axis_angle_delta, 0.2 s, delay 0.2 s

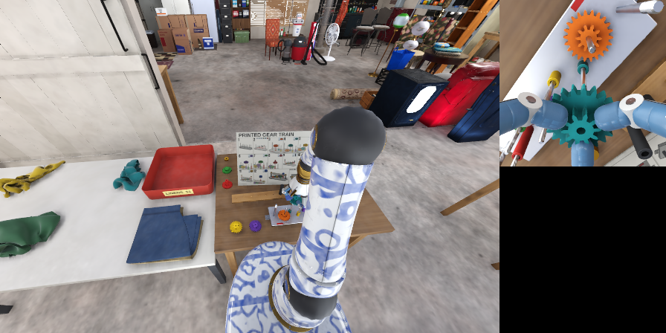R 399 -111 122, 1 0 -100, 99 16 1, 24, tips 0 -21 131, 16 9 132, -17 10 132. Base. Camera 19 142 780, 68 -8 -73, -11 -99 0

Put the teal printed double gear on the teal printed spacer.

position: -0.5 1.2 -0.2; rotation: 0.06 0.05 -1.00 4.5; gripper: 0.9; thumb: 0.0 0.6 -0.3; index: -0.9 -0.5 -0.6; middle: 0.9 -0.5 -0.6
base: 0.0 0.0 0.0
